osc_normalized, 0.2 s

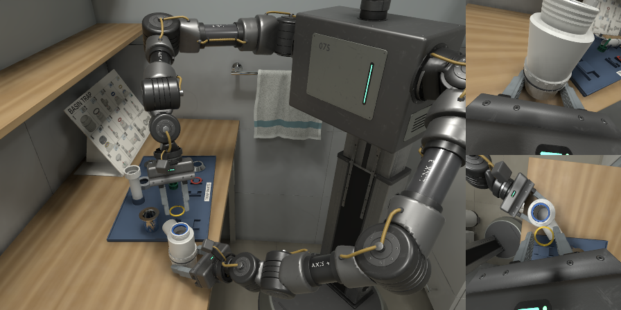R 566 -112 157, 12 32 -94, 94 -34 0, 39. L 581 -65 18, 36 -86 -35, -92 -39 0, 65. Base. Camera 815 502 729, -48 -69 -54, -81 58 -2

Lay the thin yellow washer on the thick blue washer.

[0.041, 0.099, -0.012, 0.000, 0.000, 0.000, 0.38, 0.000, 0.000, 0.000, 0.000, 0.000, 0.000, 0.00, 0.000, 0.000, 0.000]
